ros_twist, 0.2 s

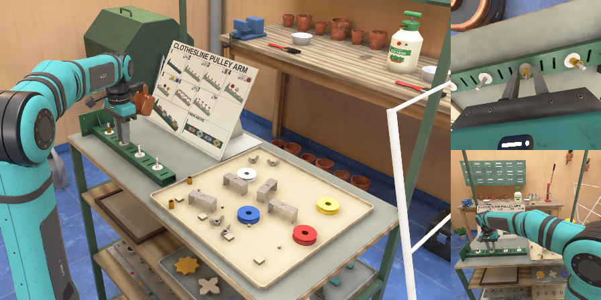R 436 425 52, 0 0 -100, -7 100 0, 27. Camera -21 -685 667, 53 69 -49, 80 -61 2

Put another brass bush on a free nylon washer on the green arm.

twist: {linear: {x: 0.000, y: 0.000, z: 0.000}, angular: {x: 0.00, y: 0.00, z: 0.00}}
gripper: {position: 0.027}
